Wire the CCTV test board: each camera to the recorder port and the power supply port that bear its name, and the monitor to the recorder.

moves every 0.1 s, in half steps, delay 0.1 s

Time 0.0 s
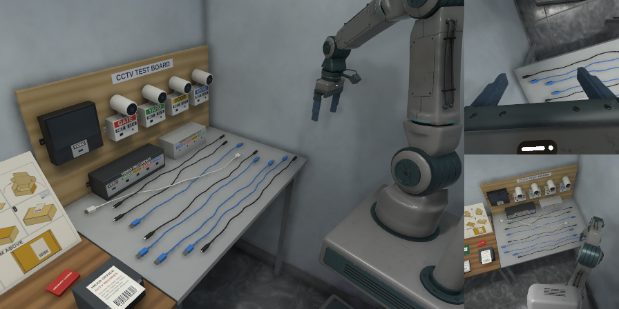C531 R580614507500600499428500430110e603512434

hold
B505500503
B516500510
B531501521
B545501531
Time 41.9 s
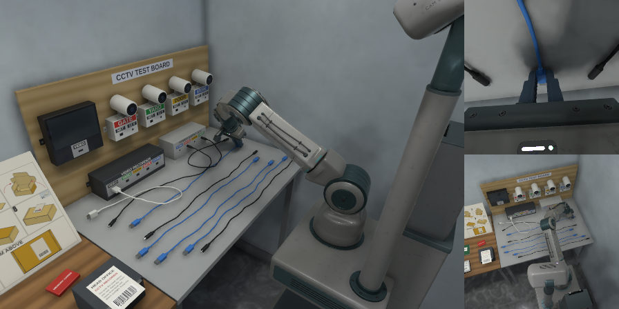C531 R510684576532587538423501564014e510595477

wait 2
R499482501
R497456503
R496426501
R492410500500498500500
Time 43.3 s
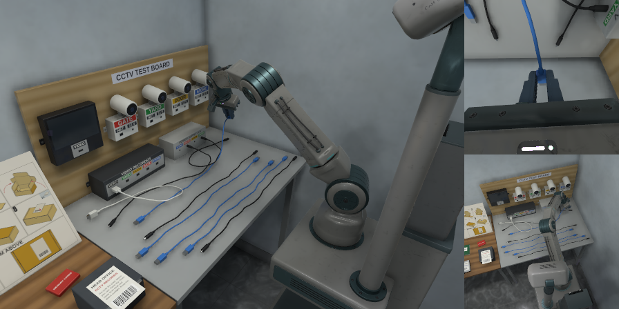C531 R496643566521587545410500543014e519572462

R440502441500464500500
R440510441500464500500
R440516441500464500500
R442522442499464499500
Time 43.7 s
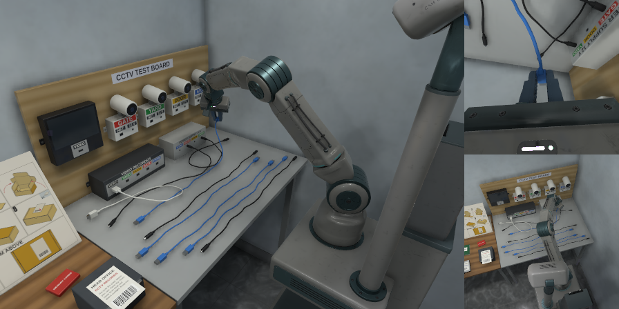C531 R483642553508586550401500517014e522566452

R442526442499464499500
R440528441499464501500
R440532441499464501500
R442534440500464500500
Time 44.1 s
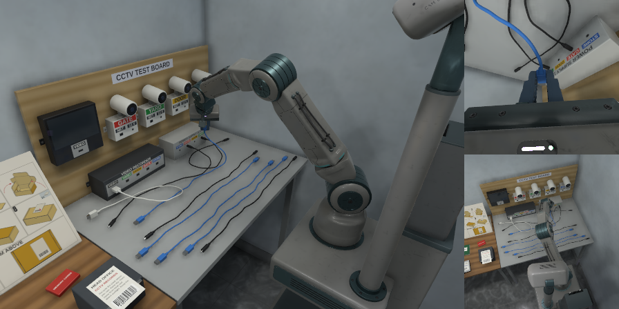C531 R469649538493587549401500486014e524563447

R442536440500462500500
R442538440500462500500
R443540441500464500500
R443540438500464500500
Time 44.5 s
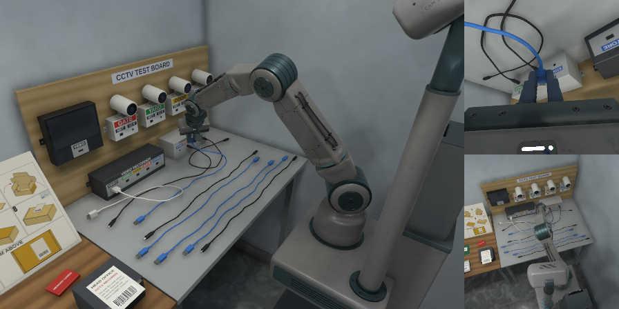C531 R458656527481587546408500462014e524563446

R443540438499464501500
R442542440499464501500
R440544441500464500500
R439544442500464500500
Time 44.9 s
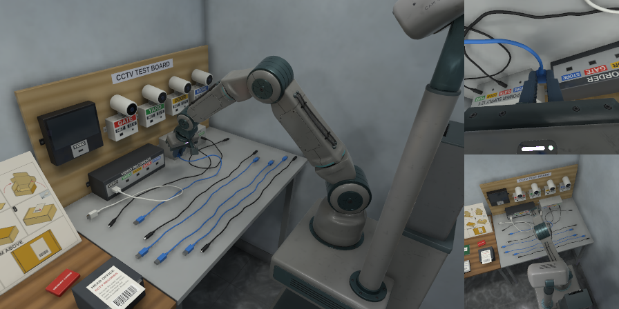C531 R445665514469587539421500438014e521565447

R437542449499466501500
R439538459499470501500
R448528481500478500500
R462516498500488500500
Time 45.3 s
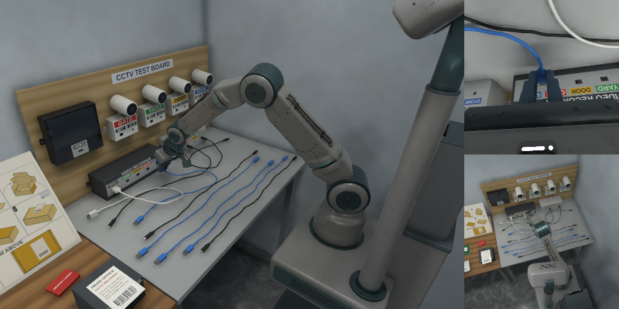C531 R430675502460587529441500419014e515572452

R480506505
hold
hold
R500500500
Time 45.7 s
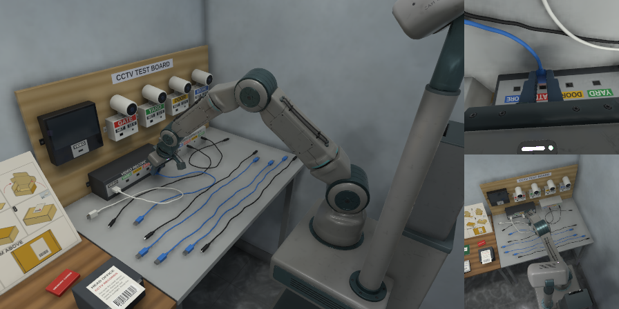C531 R426676502459587528444500417014e514574454

R500500500
hold
R494498506
R487498510501500501500
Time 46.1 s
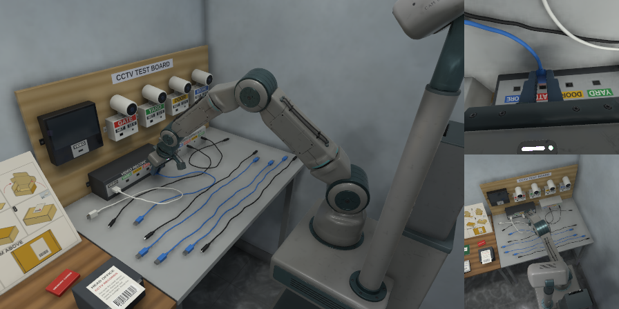C531 R426676502459587528444500417014e514574454

R487500510
R489500508
R489500508
R487500510
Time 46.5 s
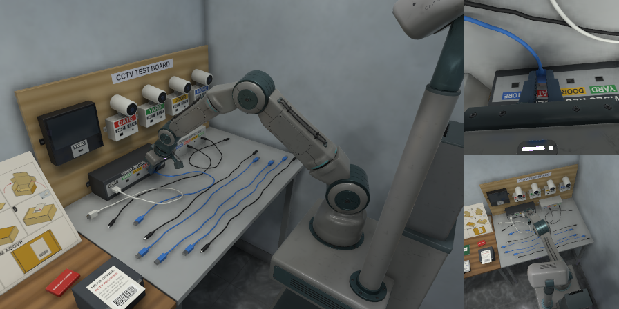C531 R423676504458586528444500417014e513576455

R486500511
R481500512
R479500515
R476500518
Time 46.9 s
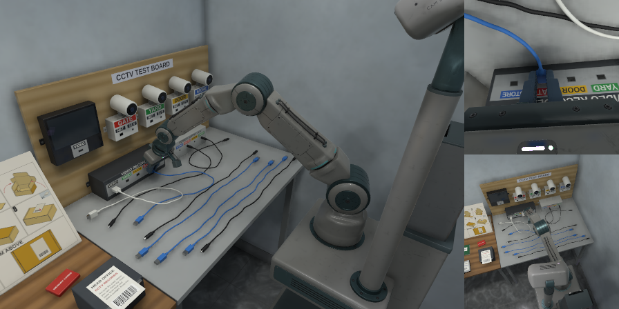C531 R422676505460587528444500417014e512578456

hold
R481500512
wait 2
R491500506500500503500
R499500501501500501514
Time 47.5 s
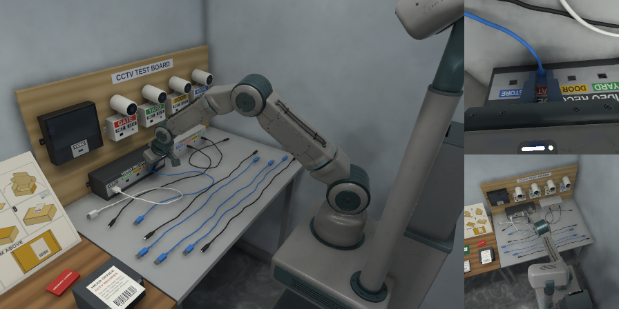C531 R421676506460588527444500417014e511579457

R500500500
R501502499500500500500
R503500500
R504496499
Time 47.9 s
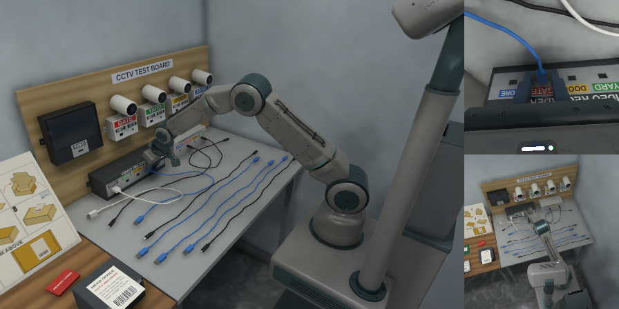C531 R421676506460587527444500417028e511578457

R510480490
R519466479500496500500
R523466461499484499500
R521478444499472499500
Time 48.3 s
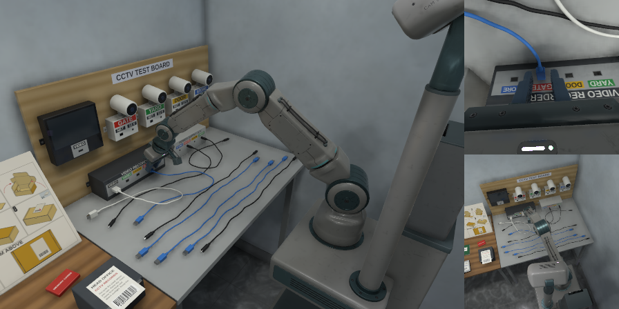C531 R423672504460587527445500416028e514574455

R517488437500466497500
R512496435499464496500
R510500438499464496500
R508502439497462497500
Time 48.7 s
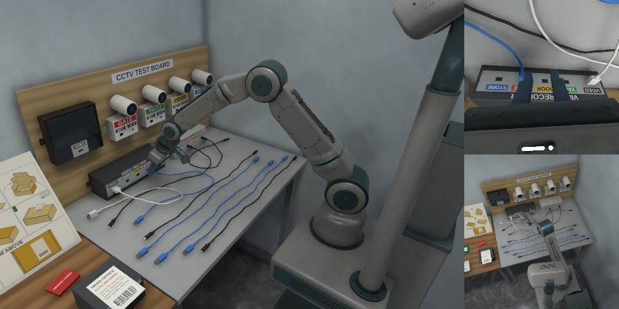C531 R427669490456588516467501406028e521568457

R510502438499462499500
R511504439500464497500
R510502438500464497500
R508500436499464496500
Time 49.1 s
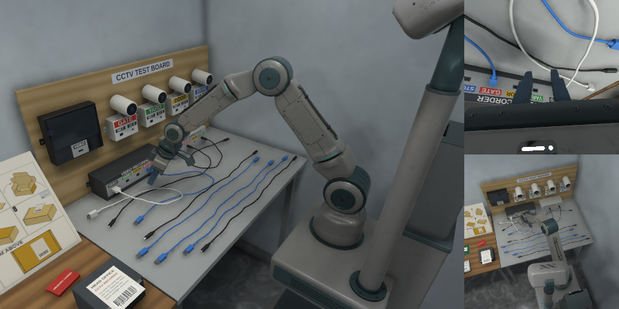C531 R429669475455589502498501400028e526566462

R510500438499464496500
R510502438500462497500
R508502439500462497500
R510500438500464497500
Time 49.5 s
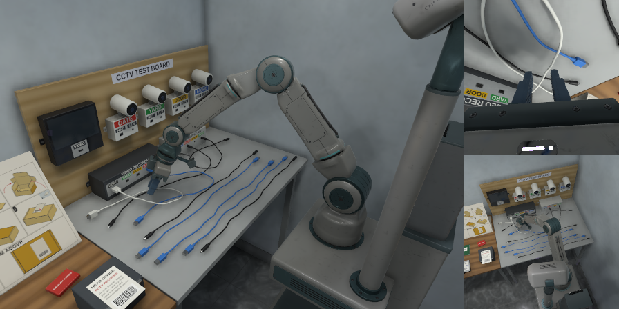C531 R431669463458590491522501403028e528566464

R511500439500464497500
R512498438500464497500
R511498439500464497500
R511498439503464497500
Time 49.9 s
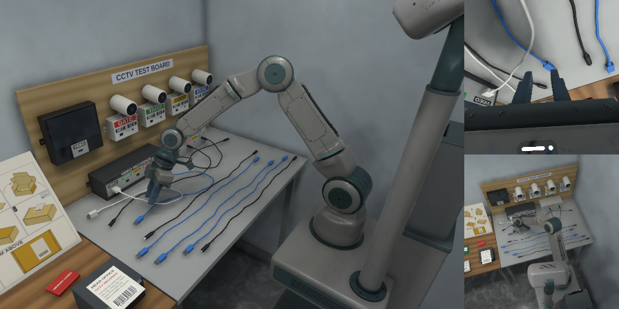C531 R434669448465591479551500414028e527567466

R511500439503464497500
R511500437501464499500
R511502442500464497500
R509506449501468499500
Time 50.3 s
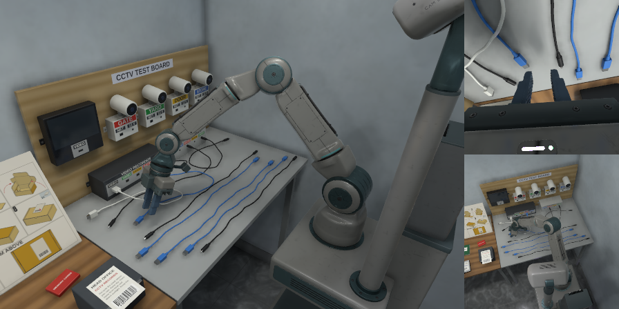C531 R436669436472592473570501429028e526568466

R505514462501478499500
R505518473501486499500
R503512489500492500500
R501504499
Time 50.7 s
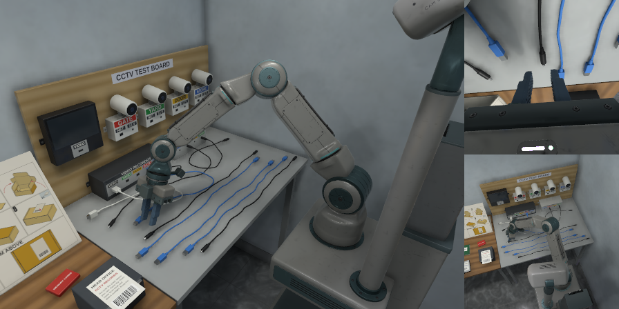C531 R438672427479593470583500444028e522571466

hold
hold
R499512499494500503496
R499526496487500507495
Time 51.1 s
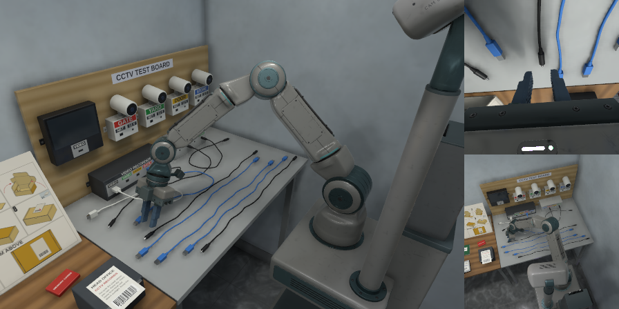C531 R438672427479593469583501444028e522571466

R497542497484500510500
R499548496487500510500
R500542497491500506500
R501530499
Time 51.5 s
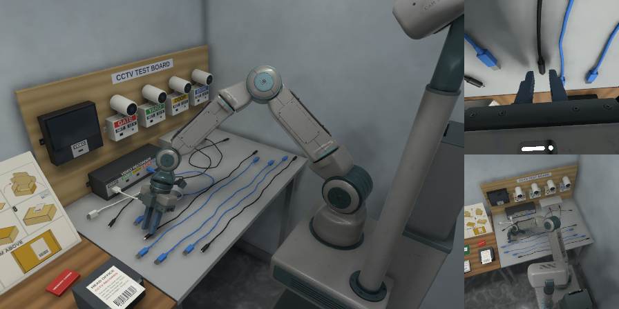C531 R437680426473588460583500444023e521578474

R500516500499500501500
hold
hold
R500508500500500500477
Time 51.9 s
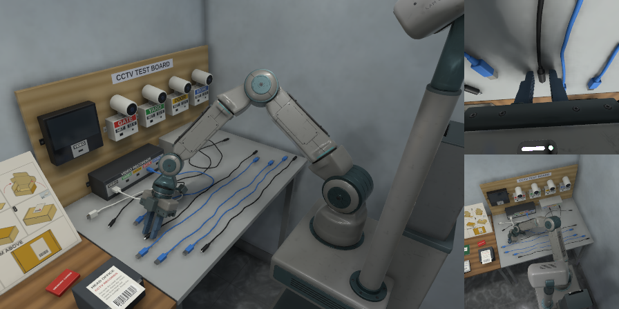C531 R437684426472587458583500444023e520580476

hold
hold
hold
hold
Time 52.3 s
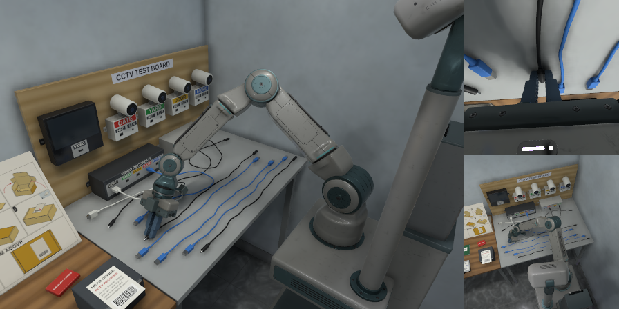C531 R438684426472586458583500445010e520580476

hold
R491486505
R486464511
R480438519e514474489
R471422531500504500500e517474489
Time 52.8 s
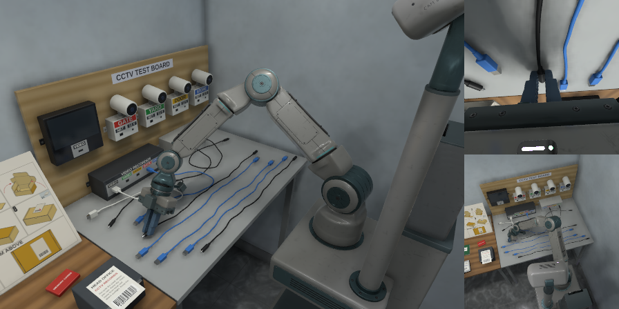C531 R436680427472587458583500444010e521579476

R470416540500506500500e521476496
R476414550500510500500
R485418562500514500500
R493428573500520500500
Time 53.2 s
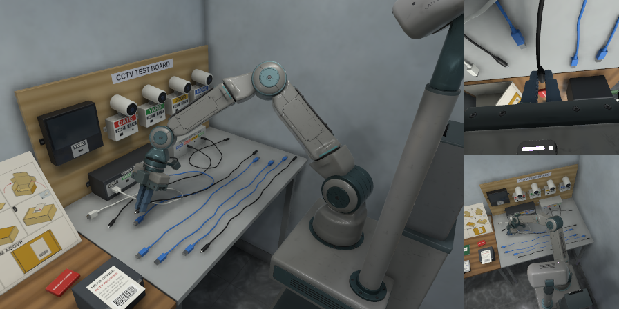C531 R430660437470587460580500439010e527572475

R504442585500524500500
R515456594500528500500
R524470597500532500500
R528480598500532500500
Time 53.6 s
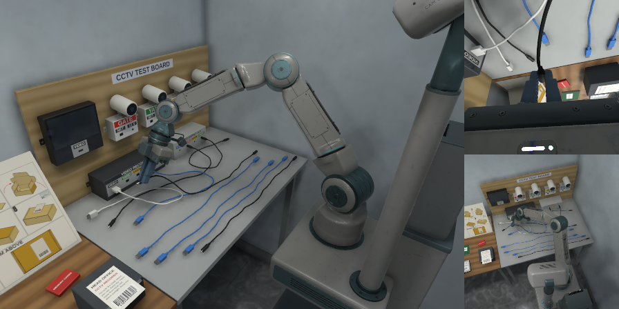C531 R431649456463587467566500425010e537566476

R531490601500534500500
R535498602500534500500
R535504600500534500500
R535508600500534500500
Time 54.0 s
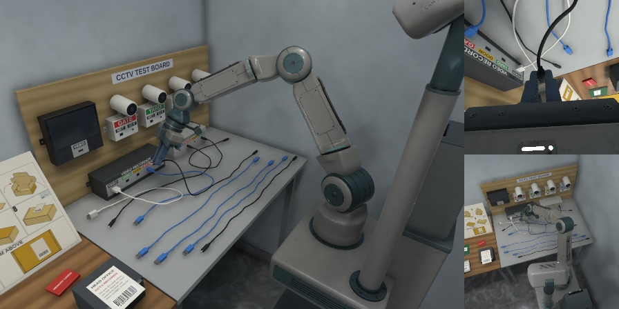C531 R437647476456586476548500412010e544563478

R536514598500534500500
R539516598501534499500
R539520598501536499500
R538522597500536500500
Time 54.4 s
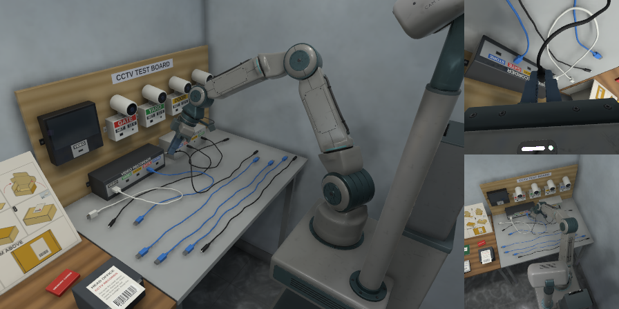C531 R446650500451587490520500402010e550561480

R539524598500534500500
R539528598501534501500
R539532595501536501500
R539534593500536500500
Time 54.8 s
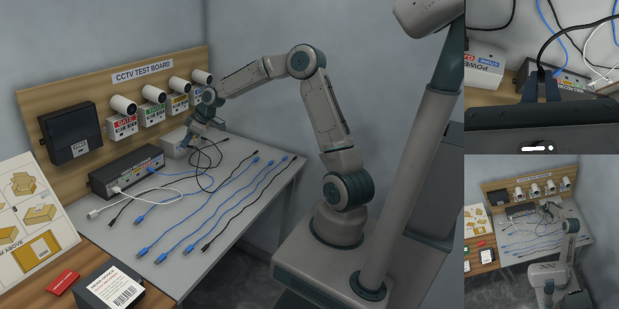C531 R454656521450586503494500400010e552563484

R538536591501536499500
R538540591501536499500
R537544590500536500500
R535546588500536500500
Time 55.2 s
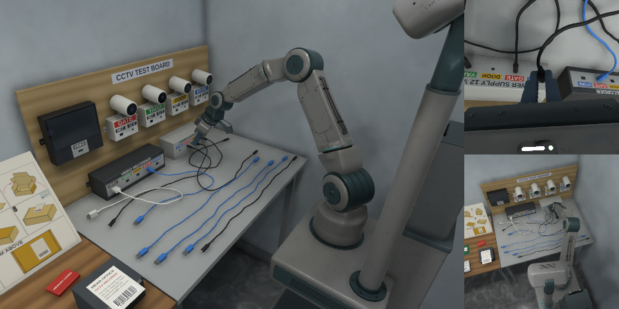C531 R462663539452587515470500405010e550566487

R525548581500534500500
R514544572503528500500
R499534554503518500500
R487520535500510500500
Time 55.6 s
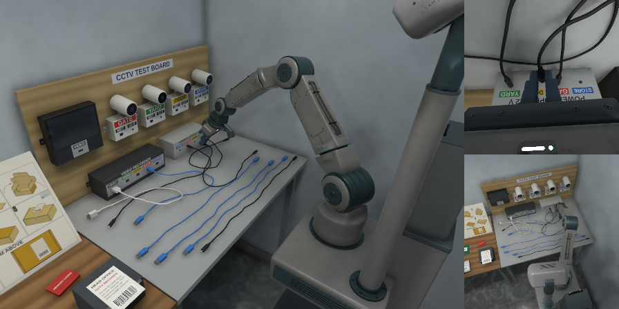C531 R467673557457587526448500415010e545573492

R488508517500504500500
hold
R500498500
hold
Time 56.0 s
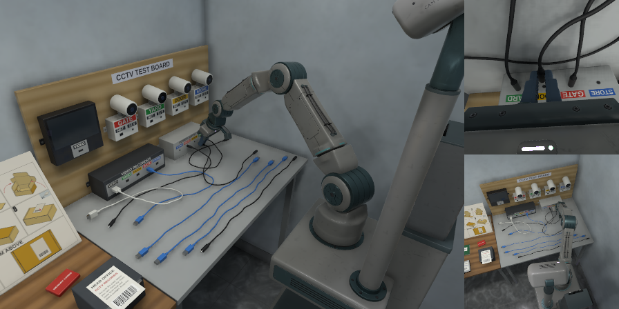C531 R465676562458586528444500417010e541577493

R497500500
R490498504
R481498510
R481500510
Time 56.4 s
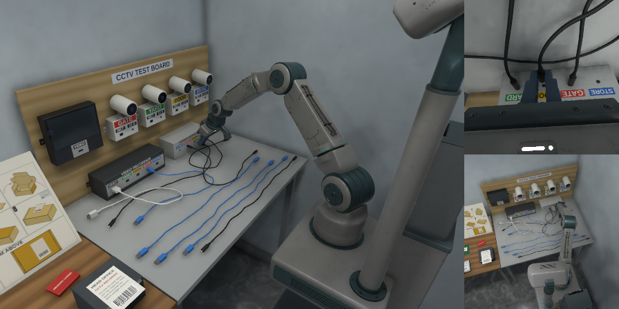C531 R464676562458586528444500417010e541577493

R486500508
R487498510
R484500510
R481500512
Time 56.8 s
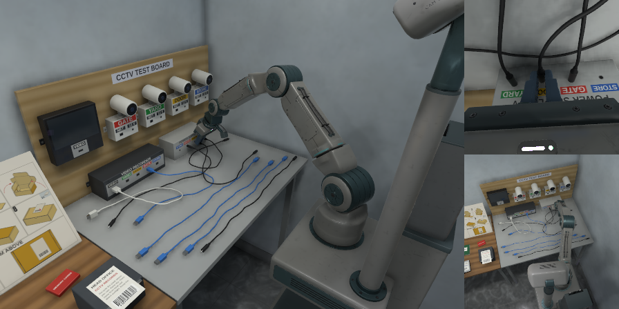C531 R461676564459587528444500417010e538580494

R479500515
R480500514
hold
hold
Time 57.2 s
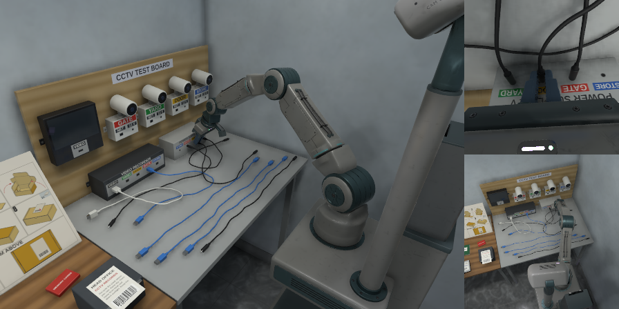C531 R460676565460588527444500417010e537582495

R494500506503502503500
R501500501500502500515
hold
hold
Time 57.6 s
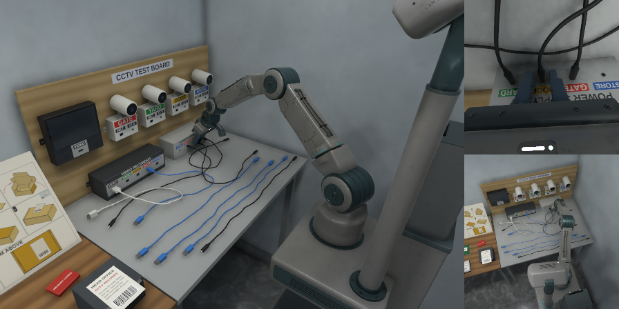C531 R459676565460588527444500417025e537582495

R501500499
R503496497
R510482490500498500500
R516468476499496499500
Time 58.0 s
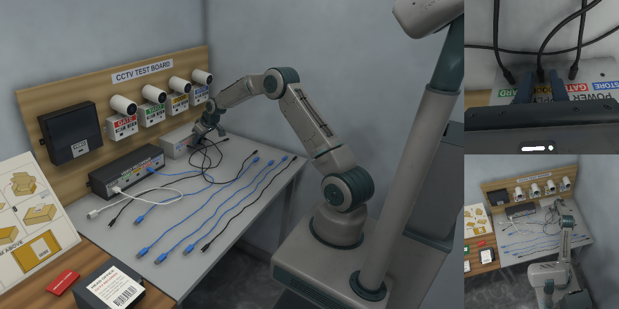C531 R460675564460588527444500417025e538580494

R511466445496488496500
R496476415495478491500
R486488399495474489500
R481496394495470489500
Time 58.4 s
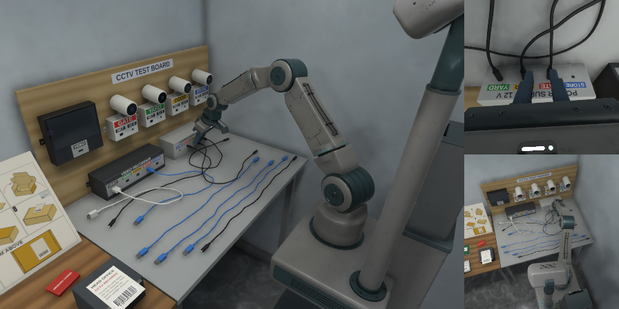C531 R461669551461590520454500411025e541574490

R479500392496468490500
R481502394496470490500
R478502394497470491500
R478502394499470493500
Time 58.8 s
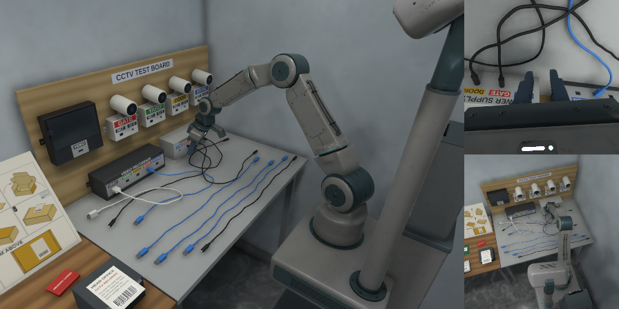C531 R456669525465593508478500402025e539567481

R479500395497470494500
R479502395497468494500
R481502396500468494500
R481500394499468496503
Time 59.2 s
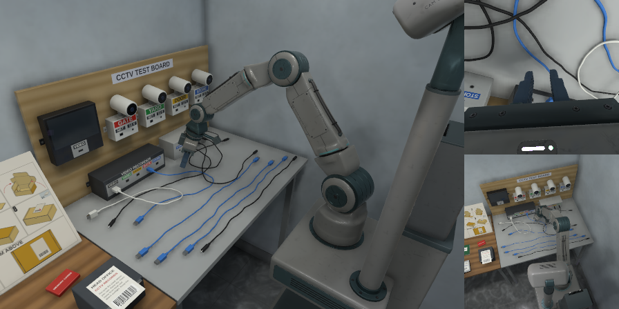C531 R452670505468595500499500400025e538565476

R482500395500470497500
R481500396500470497500
R481500394499468499500
R482500395500468500500
